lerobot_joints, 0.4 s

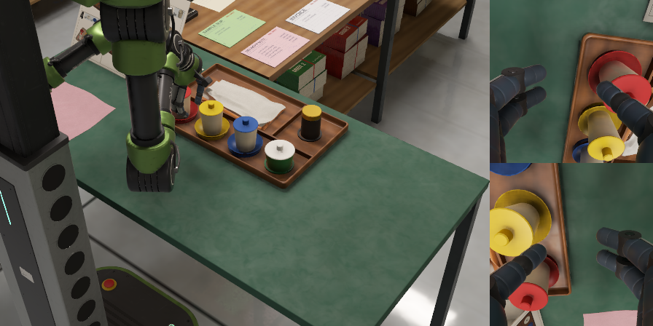R joints -35 -12 125 -23 -80 -147, 390 -54 930, 0 -1 -100, -100 0 0, 46, tips 0 -32 146, 12 31 147, -12 31 147. L joints -26 -15 128 -17 -77 -154, 392 104 929, 0 -1 -100, 100 2 0, 47, tips 0 33 146, 12 -31 147, -12 -31 147. Torso joints 685. Base. Camera -773 -1144 2168, 58 45 -67, 61 -79 -1
{"right_j1.pos": -35.3, "right_j2.pos": -11.6, "right_j3.pos": 124.9, "right_j4.pos": -22.5, "right_j5.pos": -79.8, "right_j6.pos": -147.4, "right_grip.pos": 37, "right_thumb_x.pos": 0.0, "right_thumb_y.pos": -32.4, "right_thumb_z.pos": 146.0, "right_index_x.pos": 11.5, "right_index_y.pos": 31.1, "right_index_z.pos": 146.6, "right_middle_x.pos": -11.5, "right_middle_y.pos": 31.1, "right_middle_z.pos": 146.9, "left_j1.pos": -25.8, "left_j2.pos": -15.3, "left_j3.pos": 128.0, "left_j4.pos": -17.2, "left_j5.pos": -76.6, "left_j6.pos": -154.3, "left_grip.pos": 37, "left_thumb_x.pos": 0.0, "left_thumb_y.pos": 32.7, "left_thumb_z.pos": 145.9, "left_index_x.pos": 11.5, "left_index_y.pos": -31.2, "left_index_z.pos": 146.7, "left_middle_x.pos": -11.5, "left_middle_y.pos": -31.2, "left_middle_z.pos": 147.0, "t1.pos": 685.5, "forward.pos": 0.0, "left.pos": 0.0, "turn_left.pos": 0.0}

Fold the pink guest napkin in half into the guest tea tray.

{"right_j1.pos": -49.3, "right_j2.pos": -15.1, "right_j3.pos": 124.8, "right_j4.pos": -29.1, "right_j5.pos": -82.0, "right_j6.pos": -134.1, "right_grip.pos": 38, "right_thumb_x.pos": 0.0, "right_thumb_y.pos": -32.9, "right_thumb_z.pos": 146.0, "right_index_x.pos": 11.5, "right_index_y.pos": 31.5, "right_index_z.pos": 146.6, "right_middle_x.pos": -11.5, "right_middle_y.pos": 31.5, "right_middle_z.pos": 146.9, "left_j1.pos": -21.6, "left_j2.pos": -28.5, "left_j3.pos": 133.7, "left_j4.pos": -15.9, "left_j5.pos": -68.8, "left_j6.pos": -155.1, "left_grip.pos": 38, "left_thumb_x.pos": 0.0, "left_thumb_y.pos": 33.3, "left_thumb_z.pos": 145.9, "left_index_x.pos": 11.5, "left_index_y.pos": -31.8, "left_index_z.pos": 146.7, "left_middle_x.pos": -11.5, "left_middle_y.pos": -31.9, "left_middle_z.pos": 147.0, "t1.pos": 685.5, "forward.pos": 0.0, "left.pos": 0.1, "turn_left.pos": 0.0}
